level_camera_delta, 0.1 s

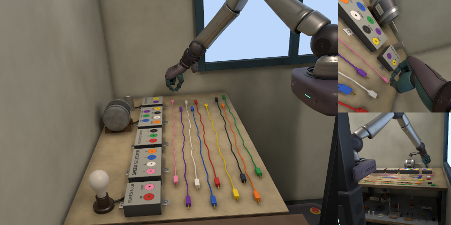R -12 490 1407, -2 94 34, -100 0 -6, 0, tips 16 38 121, 17 53 121, 6 44 73, -10 40 65, -21 39 59. Base. Camera 580, -3 40 92, 100 8 0

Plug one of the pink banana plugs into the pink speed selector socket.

R475532522510500501500t499495501i498506502m500500501r500500501l500500500 B500500500
